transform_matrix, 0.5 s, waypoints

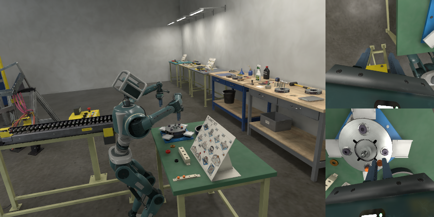R 477 83 146, -1 0 -100, 64 77 0, 14. L 424 425 200, 0 0 -100, -49 -87 0, 50. Base. Camera -203 -1638 819, 28 91 -29, 94 -32 -8
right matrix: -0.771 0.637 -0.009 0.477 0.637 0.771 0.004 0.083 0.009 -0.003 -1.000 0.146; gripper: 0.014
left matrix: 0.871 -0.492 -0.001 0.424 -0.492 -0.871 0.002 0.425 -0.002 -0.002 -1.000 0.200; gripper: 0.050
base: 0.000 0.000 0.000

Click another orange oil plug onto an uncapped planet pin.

right matrix: -0.766 0.643 -0.008 0.485 0.643 0.766 0.009 0.102 0.012 0.002 -1.000 0.114; gripper: 0.000
left matrix: 0.871 -0.492 -0.001 0.425 -0.492 -0.871 0.001 0.425 -0.002 -0.001 -1.000 0.201
